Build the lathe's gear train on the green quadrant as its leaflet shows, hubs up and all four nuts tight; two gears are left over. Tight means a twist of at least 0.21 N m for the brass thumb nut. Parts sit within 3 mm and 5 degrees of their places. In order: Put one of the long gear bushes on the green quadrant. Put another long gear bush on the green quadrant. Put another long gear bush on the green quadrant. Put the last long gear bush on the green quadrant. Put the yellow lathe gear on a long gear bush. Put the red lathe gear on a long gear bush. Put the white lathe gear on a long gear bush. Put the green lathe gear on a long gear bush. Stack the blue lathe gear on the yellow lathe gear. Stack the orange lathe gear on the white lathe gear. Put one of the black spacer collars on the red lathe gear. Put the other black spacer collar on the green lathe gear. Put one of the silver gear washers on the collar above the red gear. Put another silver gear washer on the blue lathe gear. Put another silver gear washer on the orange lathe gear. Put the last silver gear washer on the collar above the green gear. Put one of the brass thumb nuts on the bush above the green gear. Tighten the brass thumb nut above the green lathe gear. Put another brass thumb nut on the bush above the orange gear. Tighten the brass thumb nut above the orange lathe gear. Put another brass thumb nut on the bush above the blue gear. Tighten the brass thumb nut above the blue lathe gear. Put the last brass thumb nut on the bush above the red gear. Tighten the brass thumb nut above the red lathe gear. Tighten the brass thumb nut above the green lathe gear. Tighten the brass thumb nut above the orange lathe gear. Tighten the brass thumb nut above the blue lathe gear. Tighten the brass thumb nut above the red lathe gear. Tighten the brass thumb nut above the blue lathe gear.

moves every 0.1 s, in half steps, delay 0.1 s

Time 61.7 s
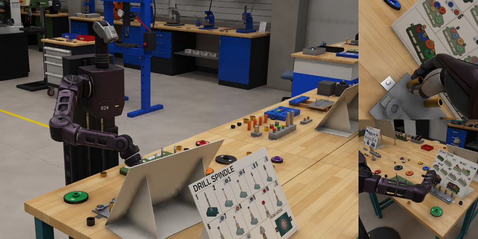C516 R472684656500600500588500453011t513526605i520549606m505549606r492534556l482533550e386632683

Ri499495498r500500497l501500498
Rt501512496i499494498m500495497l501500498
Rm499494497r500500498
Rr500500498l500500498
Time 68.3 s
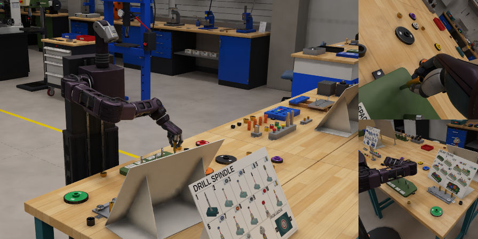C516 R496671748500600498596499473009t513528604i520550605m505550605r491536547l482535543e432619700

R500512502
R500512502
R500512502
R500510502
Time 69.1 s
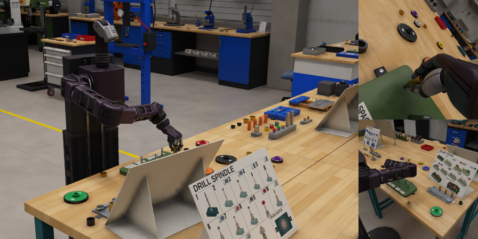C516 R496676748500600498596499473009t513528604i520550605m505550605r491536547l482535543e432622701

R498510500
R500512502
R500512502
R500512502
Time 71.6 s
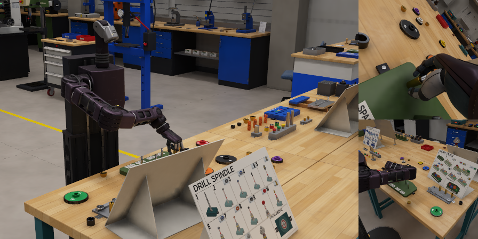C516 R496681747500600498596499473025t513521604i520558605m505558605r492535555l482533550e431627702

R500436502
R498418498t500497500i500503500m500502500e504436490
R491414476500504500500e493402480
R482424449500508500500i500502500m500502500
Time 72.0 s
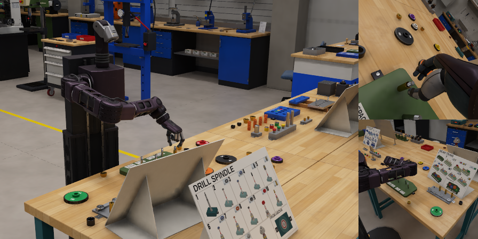C516 R496667747501600498596499473027t513519604i520559605m505559605r492534555l482533550e432619700

R472452419500512502500e450394462
R467478402502512502500e434422457
R465494394500512500500e424462454
R465504394500512500500
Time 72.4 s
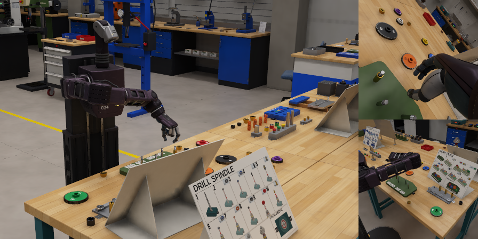C516 R490659730500600499594499465030t513518604i520561605m505560605r492534555l482533550e423600693

R465506392500512500500
R465506392500512500500
R465506394500512502500
R465506396500512502500
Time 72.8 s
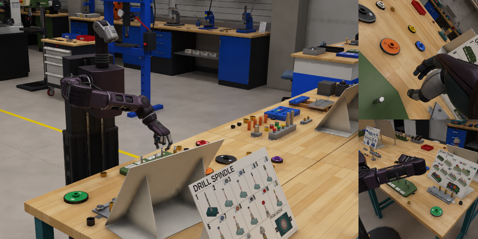C516 R483660707500600499590499457030t513518604i520561605m505560605r492534555l482533550e406600684

R467504396500512500500
R467504396500512500500
R465504394500512500500
R467504396500512500500
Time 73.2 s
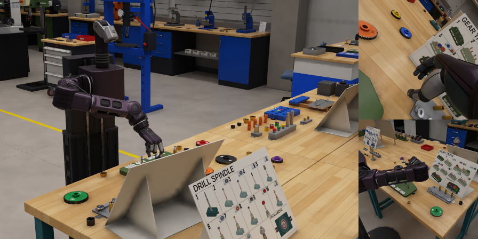C516 R474661682500600500586500449030t513518604i520561605m505560605r492534555l482533550e390601680

R467506394498512500500
R467506396498512500500
R465508394500512500500e472500499
R465512398500512500500
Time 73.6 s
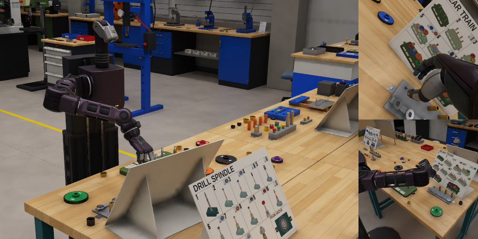C516 R467663660500600500581500442030t513518604i520561605m505560605r492534555l482533550e383602679

R470522410500512500500
R476534427500510500500
R486538455498506500500
R495536482498504500500
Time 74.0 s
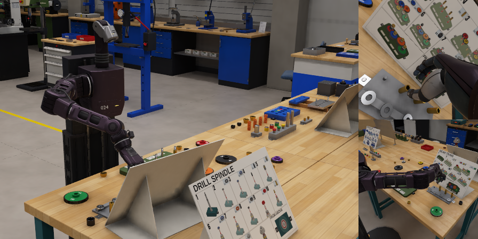C516 R462668645500600501578501437030t513518604i520561605m505560605r492534555l482533550e382605679

R500522498
hold
hold
R500498504
hold
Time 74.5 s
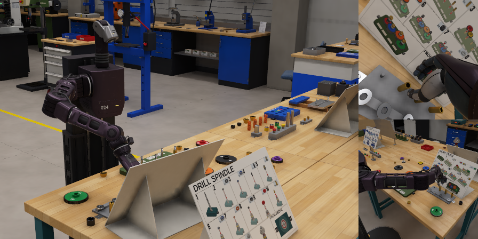C516 R462672644500600500577500436030t513518604i520561605m505560605r492534555l482533550e383608679

R502506504t500503500i500499500m500499500
R502522504t501508499i499497500m500496499r500500499l500500499
R502532504t500503500i500499500m500499500r499500500l499500500
R502534502t500506499i500497500m500497499r500500499l500500499
R502532502t499497500i501500500m500501500r500500501l500500501
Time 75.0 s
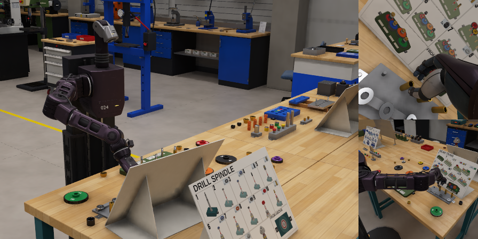C516 R462676644500600500577500436023t513523604i520559605m505558605r492534555l482533549e384610679

R502532502
R500526504t500496501i500501500
R500518504
R500508502
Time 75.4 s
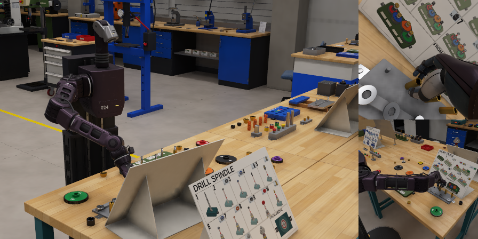C516 R462683644500600500577501436026t512520604i520559605m505559605r492534556l482533550e385614679

hold
R500500502
Rt500506499i500496500m500496500
Rt500507499
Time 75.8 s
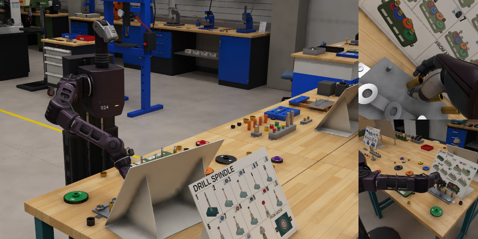C516 R462684644500600500577500436026t513520605i520559605m505559605r492534556l482533550e385614680

Rt500506500i500495500m500496500
Ri500495500m500496500
Rt500503500i500495500m500496500
Rt500504500i500495500m500496500
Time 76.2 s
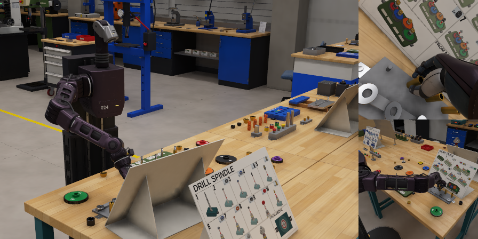C516 R462684644500600500577500436013t513526605i520552605m505553605r492534556l482533550e385614680

Rt500503500i500495500m500496500
Rt500499500i499500500m500496500
Rt500504499i499498499m500499500
Rt501509497i499496498m500498498r500500498l500500498
Rt501511497l501500498
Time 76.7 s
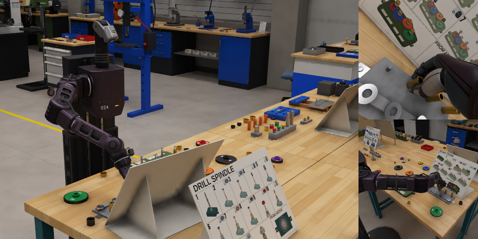C516 R462684644500600500577500436011t513526605i520550605m505550605r492534556l482533550e385614680

Rr500500497
Rm500497499l501500498
Ri499495499r500500498
Rm500496499r500500498l500500498
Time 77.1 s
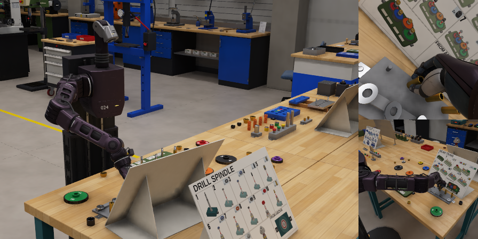C516 R462684644500600500577500436009t513528604i520550605m505551605r492534553l483533548e385614680

Rr500500498l500500498
Rr500500498
Rt501510497i499495498r500500498l500501498
R502498504r500500498
Rm500496498r500501498l500501498
hold
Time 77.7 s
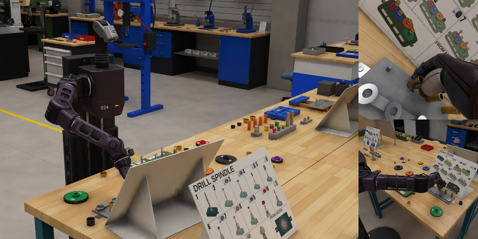C516 R462684644500600500577500436009t513528604i520549605m505551605r492534549l482534544e385614680

Rr500501499l500501499
Rr500501499
hold
R500494502t501511496i499494498m500495498
R500486502t501512496r499501499
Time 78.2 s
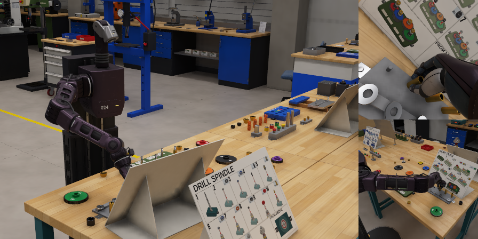C516 R462684644500600500577500436009t513528604i520549605m505550605r492535548l482535543e386614680

R500478504
R500474504
R502472502
R502472502
